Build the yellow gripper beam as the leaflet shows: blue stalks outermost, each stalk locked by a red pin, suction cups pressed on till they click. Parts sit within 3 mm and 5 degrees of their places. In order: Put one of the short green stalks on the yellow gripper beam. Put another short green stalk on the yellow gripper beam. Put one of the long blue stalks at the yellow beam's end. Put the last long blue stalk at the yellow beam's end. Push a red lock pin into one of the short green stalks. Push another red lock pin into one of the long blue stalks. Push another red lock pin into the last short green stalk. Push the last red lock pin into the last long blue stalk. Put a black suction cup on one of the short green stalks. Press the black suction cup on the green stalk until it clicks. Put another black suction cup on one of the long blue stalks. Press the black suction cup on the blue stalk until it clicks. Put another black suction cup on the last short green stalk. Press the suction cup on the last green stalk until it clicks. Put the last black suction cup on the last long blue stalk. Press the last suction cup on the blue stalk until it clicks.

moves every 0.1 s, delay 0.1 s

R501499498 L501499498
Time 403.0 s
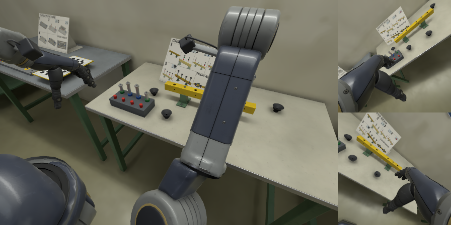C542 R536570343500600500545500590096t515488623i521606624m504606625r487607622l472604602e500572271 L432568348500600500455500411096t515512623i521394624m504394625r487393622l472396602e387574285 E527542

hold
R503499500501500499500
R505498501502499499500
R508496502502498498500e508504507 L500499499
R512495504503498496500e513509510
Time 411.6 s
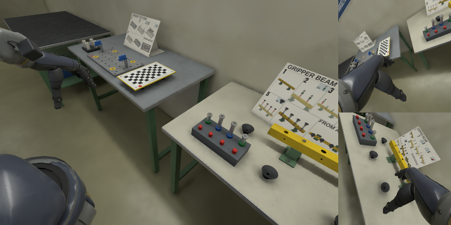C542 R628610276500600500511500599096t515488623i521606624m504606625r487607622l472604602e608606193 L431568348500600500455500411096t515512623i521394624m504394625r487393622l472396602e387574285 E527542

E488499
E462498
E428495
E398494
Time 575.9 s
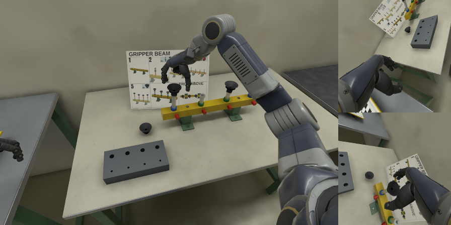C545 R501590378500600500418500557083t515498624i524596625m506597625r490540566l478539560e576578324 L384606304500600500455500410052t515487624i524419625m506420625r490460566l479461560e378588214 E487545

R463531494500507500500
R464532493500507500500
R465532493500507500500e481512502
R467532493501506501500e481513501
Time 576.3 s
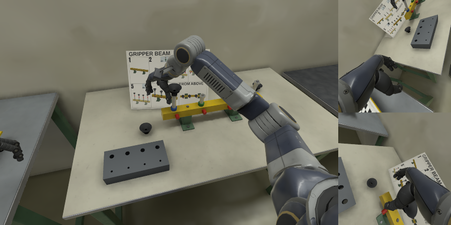C545 R484604375501600499425501566083t515498624i524596625m506596626r490540566l478539560e567584325 L384606304500600500455500410052t515487624i524419625m506420625r490460566l479461560e378588214 E487545

R472534495501505501500e483515499
R477535496500504500500e485514498
R484535497500503500500e489515496
R489534497501502500500e492517494
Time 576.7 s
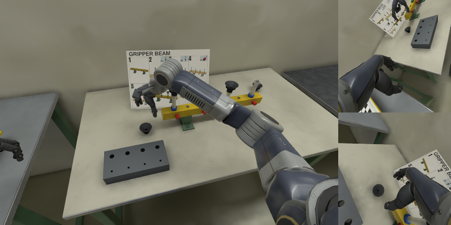C545 R474619373500600499429501570083t515498624i524596625m506596626r490540566l478539560e561590324 L384606304500600500455500410052t515487624i524419625m506420625r490460566l479461560e379588214 E487545

R493533498501502500500e495515494
R496531499
R499528499
R501523499
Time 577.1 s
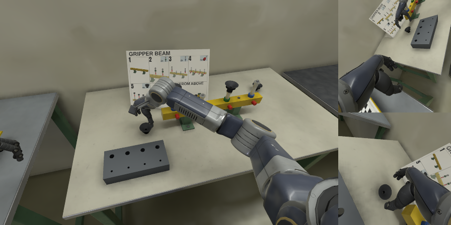C545 R471633373501600500430500572083t515498624i524596625m506596626r490540566l478539560e559597321 L385606304500600500455500410052t515487624i524419625m506420625r490460566l479461560e379588214 E487545

R501513499
R501503499
hold
hold
hold
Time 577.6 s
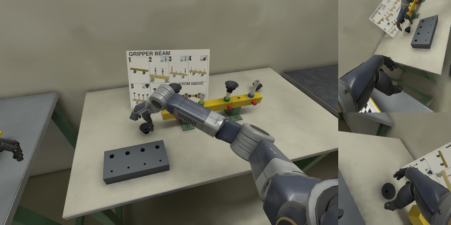C545 R471637373500600500430500572083t515498624i524596625m506596626r490540566l478539560e559598320 L384606304500600500455500410052t515487624i524419625m506420625r490460566l479461560e378588214 E487545

R502506499t500505500i500496500m500496500
R502513499t500506500i500495500
R502515499t500505500i500495500m500495500
R501513499t500505500i500495500m500495500
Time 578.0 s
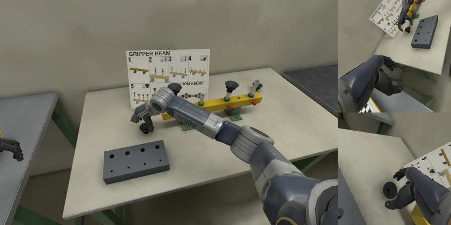C545 R471641373500600500430500571073t515503624i524591625m506592626r490540566l478539560e559601319 L384606304500600500455500410052t515487624i524419625m506420625r490460566l479461560e378588214 E487545

R501513499t500505500i500495500m500495500
R501511499t500505500i500495500m500495500
R501506499t500505500i500495500m500495500
Rt500505500i500495500m500495500
